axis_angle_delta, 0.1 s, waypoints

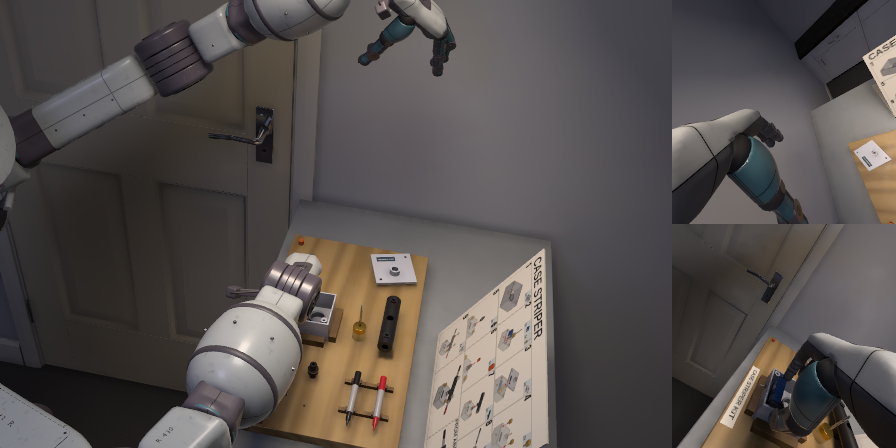R 731 -22 84, 9 21 -97, 37 90 23, 34, tips 22 21 153, 21 95 154, 8 55 79. L 940 195 477, -16 34 -93, -99 -4 16, 119, tips 21 14 152, 30 -130 154, 6 -130 154. Base. Camera 548 -1090 1157, 17 76 -63, 98 -17 6

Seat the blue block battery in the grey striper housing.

right position: 0.0 0.0 0.2; rotation: 0.97 -0.23 0.10 1.8; gripper: 1.9; thumb: 0.0 2.3 -0.5; index: 0.3 -2.1 -0.4; middle: 0.0 0.0 0.0
left position: -0.1 0.1 0.0; rotation: -0.97 -0.18 -0.18 0.7; thumb: 0.0 0.0 0.0
base: 0.0 0.0 0.0
